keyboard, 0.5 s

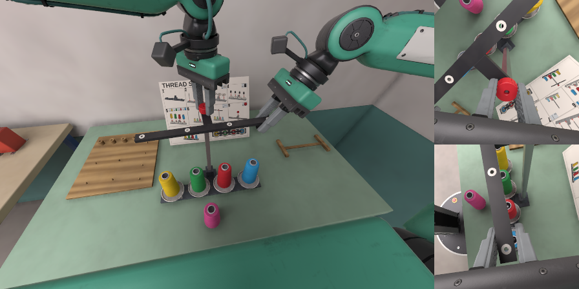R 112 238 288, -51 85 -8, -17 -1 99, 24. L -32 210 319, -1 100 2, -74 -2 67, 26. Base. Camera 1318, 0 74 67, 100 0 0

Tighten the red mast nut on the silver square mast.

R> w1 L> w2 k1 e59 j1 x26
